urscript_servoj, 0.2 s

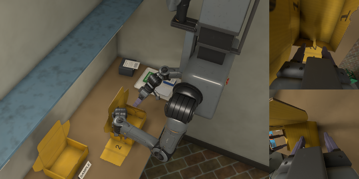R joints -11 22 -14 99 -43 -38 70, 396 -136 96, 37 45 -81, 1 -88 -48, 68. L joints 1 2 -12 88 -54 -88 -24, 387 122 82, 1 0 -100, -100 -1 -1, 58. Torso joints 627. Base. Camera -88 1005 1603, 27 -61 -74, -91 -42 2
servoj([-0.1859, 0.3770, -0.2477, 1.7307, -0.7534, -0.6594, 1.2211]) # right
rq_move(72) # right
servoj([0.0193, 0.0373, -0.2162, 1.5403, -0.9368, -1.5290, -0.4119]) # left
rq_move(97) # left
set_torso([0.627])
set_base([0.000, 0.000, 0.0000])

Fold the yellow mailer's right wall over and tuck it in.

servoj([-0.1735, 0.3348, -0.3199, 1.7182, -0.6526, -0.7303, 1.1602]) # right
rq_move(93) # right
servoj([0.0181, 0.0485, -0.2286, 1.5334, -0.9285, -1.5161, -0.4050]) # left
set_base([0.000, 0.000, -0.0001])
